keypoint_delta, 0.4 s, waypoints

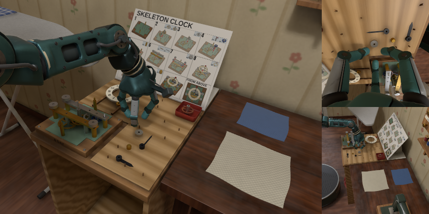R -32 429 542, 0 100 0, -89 0 -46, 33, tips 0 -25 153, 21 12 152, -21 12 153. Base. Camera 1263, 5 58 81, 100 -9 0

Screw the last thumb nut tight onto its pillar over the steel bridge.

R511552498502500503496500496t500500500i501501501m501500500 B500500500
